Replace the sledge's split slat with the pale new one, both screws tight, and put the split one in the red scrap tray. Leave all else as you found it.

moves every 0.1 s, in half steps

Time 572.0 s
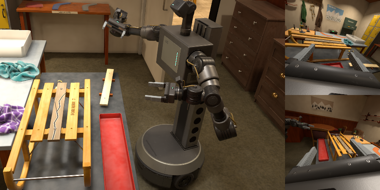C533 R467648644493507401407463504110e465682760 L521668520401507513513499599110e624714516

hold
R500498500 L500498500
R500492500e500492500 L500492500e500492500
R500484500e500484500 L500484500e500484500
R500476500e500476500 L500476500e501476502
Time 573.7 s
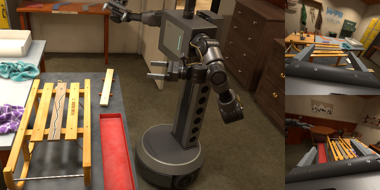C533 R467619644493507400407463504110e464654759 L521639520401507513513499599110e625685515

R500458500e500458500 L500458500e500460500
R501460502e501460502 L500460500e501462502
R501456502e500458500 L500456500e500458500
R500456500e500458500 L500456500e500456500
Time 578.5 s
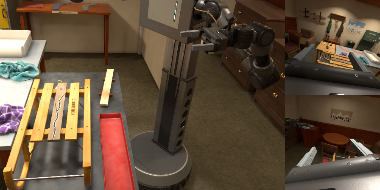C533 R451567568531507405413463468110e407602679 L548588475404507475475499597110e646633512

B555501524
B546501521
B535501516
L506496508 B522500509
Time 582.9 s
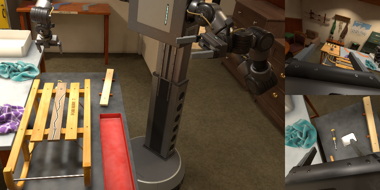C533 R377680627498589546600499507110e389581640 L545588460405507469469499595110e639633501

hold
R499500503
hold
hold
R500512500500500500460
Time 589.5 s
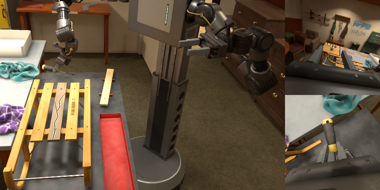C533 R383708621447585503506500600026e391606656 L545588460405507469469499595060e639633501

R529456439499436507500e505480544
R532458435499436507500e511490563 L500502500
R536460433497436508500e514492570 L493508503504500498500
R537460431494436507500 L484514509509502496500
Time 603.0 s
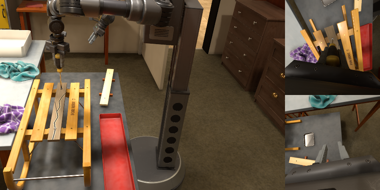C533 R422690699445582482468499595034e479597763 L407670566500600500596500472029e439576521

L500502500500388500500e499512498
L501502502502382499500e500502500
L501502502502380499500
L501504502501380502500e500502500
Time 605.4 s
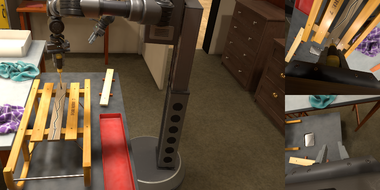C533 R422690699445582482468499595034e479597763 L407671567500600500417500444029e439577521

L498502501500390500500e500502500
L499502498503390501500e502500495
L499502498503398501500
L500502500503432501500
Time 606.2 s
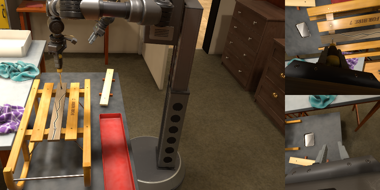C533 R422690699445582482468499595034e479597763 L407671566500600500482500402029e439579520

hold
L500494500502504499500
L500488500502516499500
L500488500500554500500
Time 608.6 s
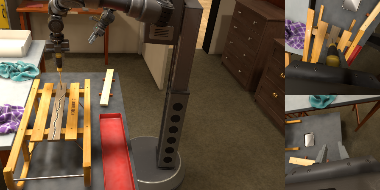C533 R422690699445582482468499595034e479597763 L407669566500600500598500519029e440567525

L500500500500612500500e500506496
L499506498500572500500
L500512500500522500500
L500510500500458500500
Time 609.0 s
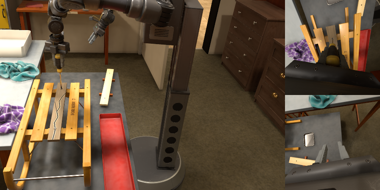C533 R422690699445582482468499595034e479597763 L407671566500600500598500480029e439568525

L503506501500408500500
L502504499503382501500
L502504499503378501500
L500504500502378499500
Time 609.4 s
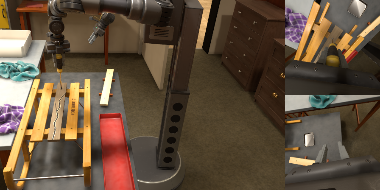C533 R422690699445582482468499595034e479597763 L407671566500600500582500558029e439573522

L501504502502378499500e500518491
L501504502502376499500
L501504502500376500500
L499504503500378500500e499516498
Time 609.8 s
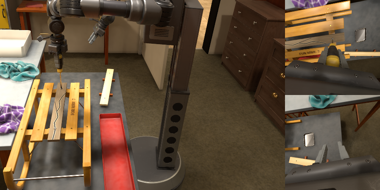C533 R422690699445582482468499595034e479597763 L407670566500600500508500600029e439577521

L499504503503376501500e500504500
L501504502501378502500
L499504503501378502500e500502500
L498504501502378499500e500502500
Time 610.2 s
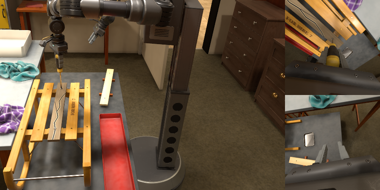C533 R422690699445582482468499595034e479597763 L407670566500600500430500571029e439578521

L498504501502378499500e501496497
L498504501501376502500
L498504501500376500500e500498500
L497504499500376500500
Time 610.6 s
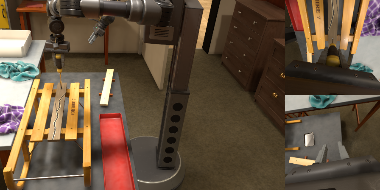C533 R422690699445582482468499595034e479597763 L407670566500600500400500492029e439578521

L499504498500378500500e500498500
L500504500501378502500e501500497
L499504498500378500500e500502500
L499504498500378500500e500502500
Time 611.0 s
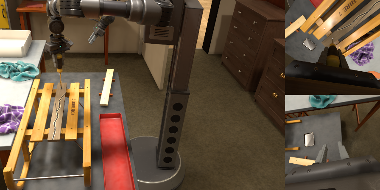C533 R422690699445582482468499595034e479597763 L407670566500600500442500418029e439578521

L499504498500386500500
L500504500500426500500
L500504500500470500500
hold
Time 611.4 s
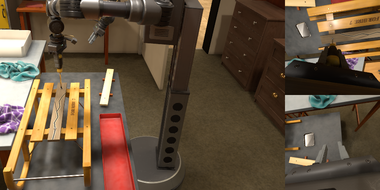C533 R422690699445582482468499595034e479597763 L407670566500600500482500402029e439579520

hold
L500496500500504500500
L500488500500514500500
L500488500500552500500e502478499
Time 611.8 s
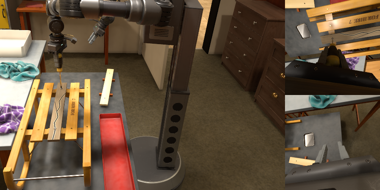C533 R422690699446582482468499595034e479597763 L407669566500600500474500403029e439578520

L500494500500594500500e501474506
L503500501500616500500
L503500501500620500500
L500498500500620500500e500474511
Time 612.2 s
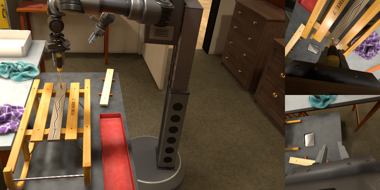C533 R422690699445582482468499595034e479597763 L407669566500600500412500452029e439574521

L500498500500620500500
L500498500500620500500
L502500499500620500500e501474513
L503500501500620500500
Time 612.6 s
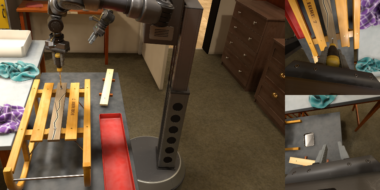C533 R422690699445582482468499595034e479597763 L407669566500600500407500536029e439568524

L502498499501620502500e501492502
L502498499501620502500
L501500497500620500500e500504496
L501500497500620500500
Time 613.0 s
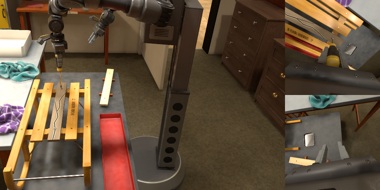C533 R422690699445582482468499595034e479597763 L407669566500600500467500594029e440567525

L499500498500620500500e500500500
L500498500500620500500e500500500
L501500502500620500500e499506498
L502500499501620502500
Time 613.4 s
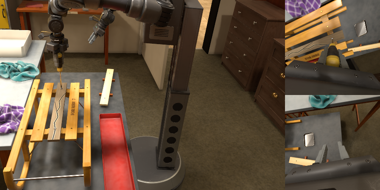C533 R422690699445582482468499595034e479597763 L407669566500600500550500587029e440567525

L501500497501620502500e501500497
L499498498500620500500e500500500
L499498498500620500500e499500503
L500498500500620500500e499500503
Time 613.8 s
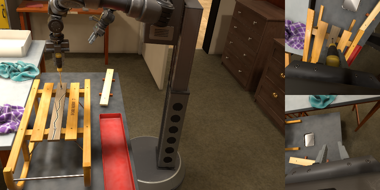C533 R422690699445582482468499595034e479597763 L407669566500600500598500518029e440567524

L500500500500612500500e499504498
L500506500500572500500
L499512498500520500500
L500512500500458500500
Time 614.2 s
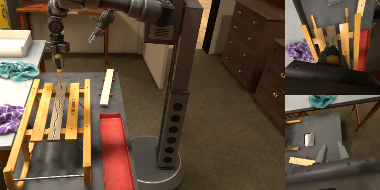C533 R422690699445582482468499595034e479597763 L407670566500600500598500481029e439568524

L501506502500408500500
L501504502500382500500
L500504500502378499500
L502504499503378501500
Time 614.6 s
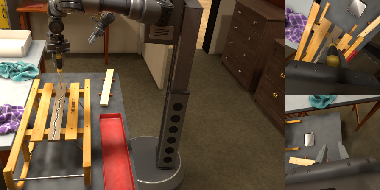C533 R422690699445582482468499595034e479597763 L407670566500600500582500558029e439573523

L503504501503378501500e501518488
L501504502501376502500
L499504503500378500500
L499504503502376499500
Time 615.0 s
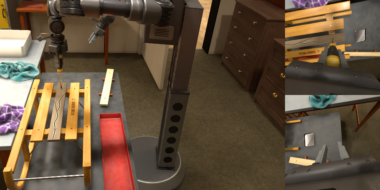C533 R422690699445582482468499595034e479597763 L407670566500600500508500600029e439577521

L498504501502378499500e500506500
L500504500503378501500
L501504502501378502500e500496500
L499504503500378500500e499500503
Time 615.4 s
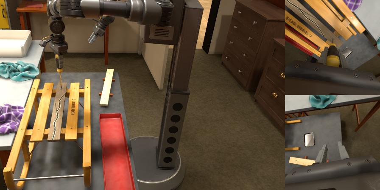C533 R422690699445582482468499595034e479597763 L407670566500600500429500571029e439578520

L496504502502378499500e500498500
L498504501500378500500e500502500
L498504501500376500500e499504503
L498504501500378500500e499502503
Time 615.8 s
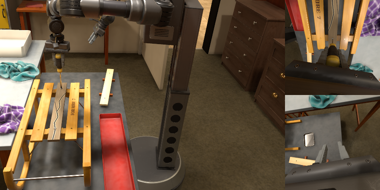C533 R422690699445582482468499595034e479597763 L407670566500600500400500491029e439577521

L499504498501378502500
L499504498501378502500e501500497
L499504498500378500500
L497504499500378500500e500498500
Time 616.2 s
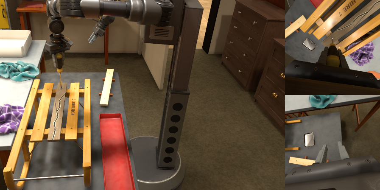C533 R422690699445582482468499595034e479597763 L407670566500600500442500418029e439578521

L500504500500386500500e500498500
L500504500500426500500
hold
hold
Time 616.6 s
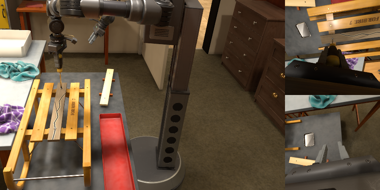C533 R422690699445582482468499595034e479597763 L407670566500600500482500402029e439578521

hold
L500496500502502499500
L500488500502514499500
L500488500500554500500
L502494499500594500500e501476506
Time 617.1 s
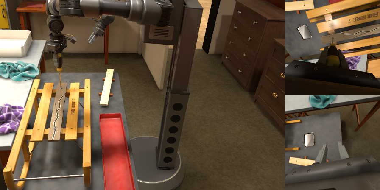C533 R422690699446582482468499595034e479597763 L407669566500600500467500406029e439576520

L503500501500614500500
L501498502501620502500
L501500502500622500500e500474511
L500498500500620500500
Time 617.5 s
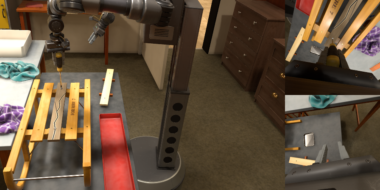C533 R422690699445582482468499595034e479597763 L407669566500600501407500463029e439571522

L500500500498618501500
L502498499501620502500e501474513
L502498499500620500500e502486504
L502498499500620500500
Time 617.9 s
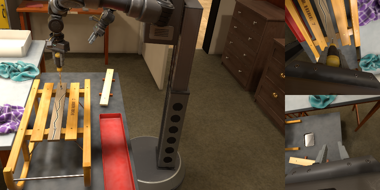C533 R422690699445582482468499595034e479597763 L407669567500600500411500545029e440567525

L501502497500620500500e500506496
L499500498501620502500
L501500497500620500500e501500497
L500498500500622500500
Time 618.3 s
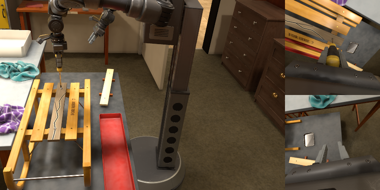C533 R422690699445582482468499595034e479597763 L407669566500600500477500597029e440567525

L502500499500620500500e499506498
L500498500501620502500
L502500499500620500500e500504496
L499498498500620500500
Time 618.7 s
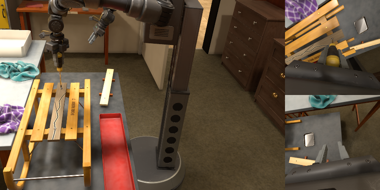C533 R422690699445582482468499595034e479597763 L407669566500600500559500581029e440567524

L499500498500620500500e500502500
L500498500500620500500
L502500499500620500500e500506496
L500500500500612500500
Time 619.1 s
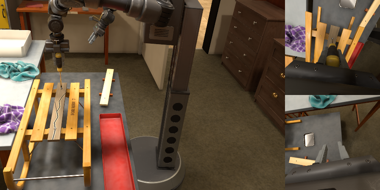C533 R422690699445582482468499595034e479597763 L407669566500600500600500508029e440567525

L499506498500574500500
L500510500500522500500
L501510502500456500500
L501506502500408500500
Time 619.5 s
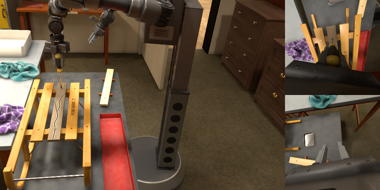C533 R422690699445582482468499595034e479597763 L407670566500600500599500489029e439568525

L502504499502384499500
L502504499503378501500
L502504499503378501500
L501504502502378499500e499520494
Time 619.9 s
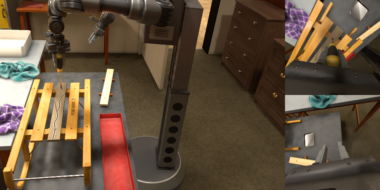C533 R422690699445582482468499595034e479597763 L407670566500600500575500566029e439573522

L501504502502378499500
L499504503500378500500
L501504502500378500500e500520491
L500504500502376499500e500510496
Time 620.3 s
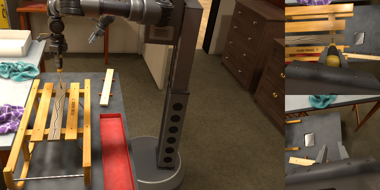C533 R422690699445582482468499595034e479597763 L407670566500600499498501600029e439577521

L500504500503376501500e501502497
L498504501501376502500
L499504503500378500500e499504503
L498504501500378500500
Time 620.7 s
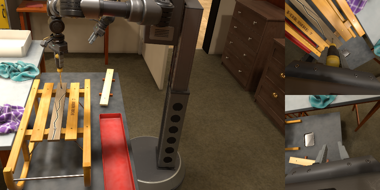C533 R422690699445582482468499595034e479597763 L407670566500600500422500563029e439578521

L498504501500378500500e500494500
L498504501501376502500
L499504498503378501500e501498497
L499504498501378502500
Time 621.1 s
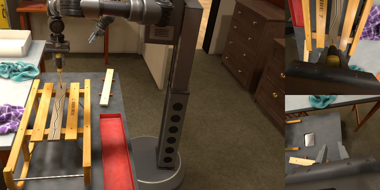C533 R422690699445582482468499595034e479597763 L407670566500600500402500480029e439577521

L497504499502378499500e500502500
L497504499500376500500e500500500
L499504498500378500500
L500504500500388500500e500502500
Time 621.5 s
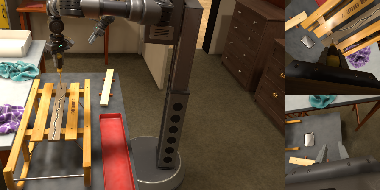C533 R422690699445582482468499595034e479597763 L407670566500600500452500412029e439578520

L499504498500426500500
hold
hold
L500504500500500500500
hold
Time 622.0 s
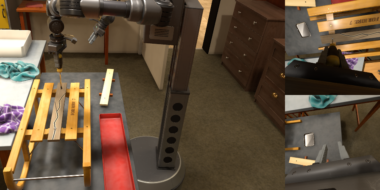C533 R422690699445582482468499595034e479597763 L407670566500600500483500401029e439578521

hold
L500496500500504500500e501492497
L500488500500516500500e502482499
L500488500500554500500e502476504
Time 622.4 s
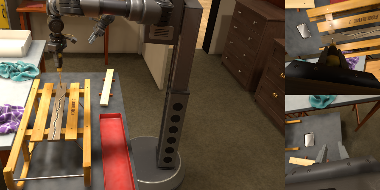C533 R422690699446582482468499595034e479597763 L407669566500600500475500403029e439576521

L501496502500594500500e501478506
L500498500500616500500
L502498499500620500500
L502498499500620500500e500476511
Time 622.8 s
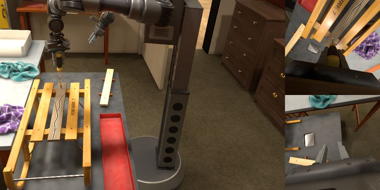C533 R422690699445582482468499595034e479597763 L407669566500600500412500452029e439572522

L500500500500620500500
L500500500500620500500e501470517
L503500501500622500500e501482508
L503498501501620502500
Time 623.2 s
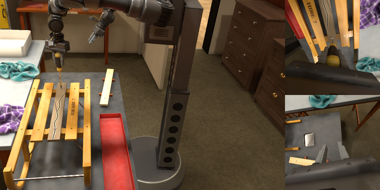C533 R422690699445582482468499595034e479597763 L407669567500600500407500536029e440567525

L502498499500620500500e500504496
L501498497500620500500
L501500497500620500500e501500497
L500500500501620502500e500500500
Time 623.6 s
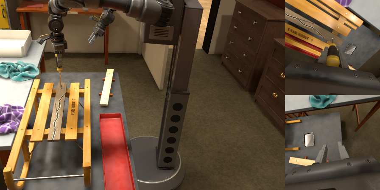C533 R422690699445582482468499595034e479597763 L407669566500600500467500594029e440567525

L502500499500620500500e500506496
L500498500500620500500
L499500498500622500500e500500500
L500498500501620502500
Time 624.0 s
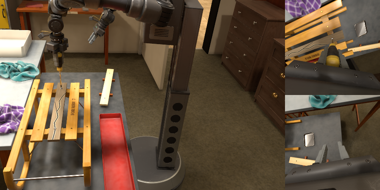C533 R422690699445582482468499595034e479597763 L407669566500600500550500587029e440567525

L501500497500620500500e500504496
L499498498500622500500
L499500498500622500500e499506498
L500500500500620500500
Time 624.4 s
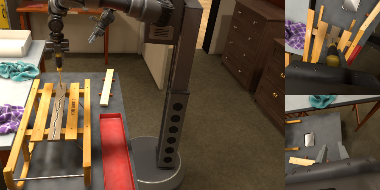C533 R422690699445582482468499595034e479597763 L407669566500600500598500518029e440567524

L502502499500612500500e500502500
L500504500500572500500
L500510500500520500500e498520495
L500510500500456500500
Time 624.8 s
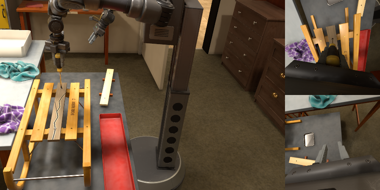C533 R422690699445582482468499595034e479597763 L407670566500600500598500481029e439568524

L502506499500408500500
L502504499502386499500
L500504500502378499500
L501504502500378500500e499518494
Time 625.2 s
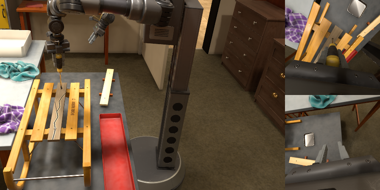C533 R422690699445582482468499595034e479597763 L407670566500600500582500558029e439574522

L501504502500378500500
L501504502501376502500
L501504502503376501500e501522488
L500504500502378499500e500504500
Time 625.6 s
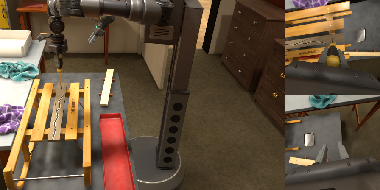C533 R422690699445582482468499595034e479597763 L407670566500600500508500600029e439577520

L498504501502378499500
L499504503500378500500e500500500
L499504503500376500500e499500503
L499504503500376500500e499500503
